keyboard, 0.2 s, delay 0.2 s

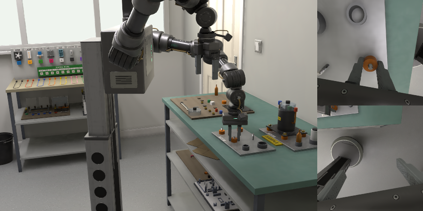R 172 274 1366, 0 100 0, 40 0 -91, 110. L 334 634 1607, 0 100 0, -100 0 7, 28. Base. Camera 666, -1 28 96, 100 3 0

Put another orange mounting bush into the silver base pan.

L> f5 x3
